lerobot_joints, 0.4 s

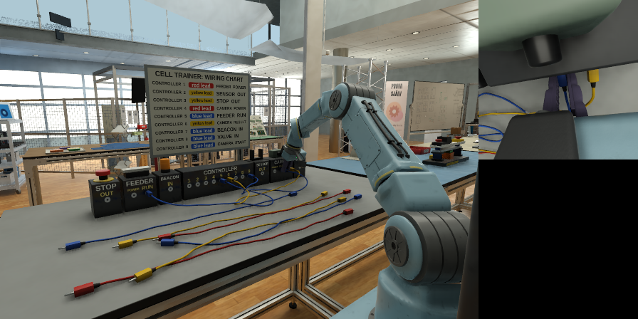R joints 33 47 13 65 -12 54 -41, 708 -285 59, 42 1 -91, 0 -100 -1, 13. Torso joints 457. Base. Camera -112 507 293, 81 -56 -17, -57 -82 -1
{"j1.pos": 33.1, "j2.pos": 47.1, "j3.pos": 12.9, "j4.pos": 65.4, "j5.pos": -12.1, "j6.pos": 53.7, "j7.pos": -41.4, "grip.pos": 18, "t1.pos": 456.7, "forward.pos": 0.0, "left.pos": 0.0, "turn_left.pos": 0.0}

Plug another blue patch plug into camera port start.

{"j1.pos": 32.9, "j2.pos": 47.2, "j3.pos": 12.8, "j4.pos": 65.4, "j5.pos": -12.2, "j6.pos": 53.1, "j7.pos": -41.1, "grip.pos": 37, "t1.pos": 456.6, "forward.pos": 0.0, "left.pos": 0.0, "turn_left.pos": 0.0}
